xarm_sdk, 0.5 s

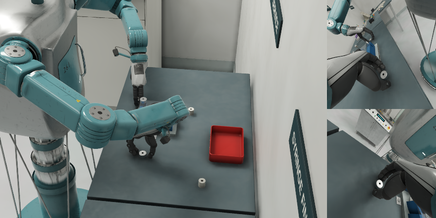R 399 -175 15, 0 0 -100, -97 26 0, 37, tips 15 22 124, 23 74 125, 6 74 125. L 334 122 15, 0 0 -100, -26 97 0, 37, tips 15 -20 124, 24 -74 125, 7 -70 125. Base. Camera 600 -1296 1062, -9 79 -61, 99 12 0
right.set_servo_cartesian([399.3, -174.9, 15.2, -179.8, -0.2, -104.9])
right.set_gripper_position(328)
right.move_thumb(15.3, 21.8, 124.2)
right.move_index(23.1, 73.9, 124.8)
right.move_middle(6.1, 73.6, 124.7)
left.set_servo_cartesian([334.0, 122.0, 15.3, 179.8, 0.1, -165.0])
left.set_gripper_position(326)
left.move_thumb(15.0, -20.3, 124.0)
left.move_index(23.9, -74.0, 125.0)
left.move_middle(6.6, -70.3, 125.0)
base.move(0.0, 0.0, 0.0)

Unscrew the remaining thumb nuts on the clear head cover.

right.set_servo_cartesian([411.0, -154.3, 83.4, -179.7, 0.0, -127.4])
right.set_gripper_position(292)
right.move_thumb(15.3, 22.9, 124.8)
right.move_index(24.1, 71.3, 125.0)
right.move_middle(6.0, 70.9, 125.2)
left.set_servo_cartesian([341.1, 107.0, 88.7, 179.9, -0.2, -181.8])
left.set_gripper_position(295)
left.move_thumb(14.8, -22.2, 124.4)
left.move_index(24.1, -71.1, 125.3)
left.move_middle(6.3, -70.7, 125.5)
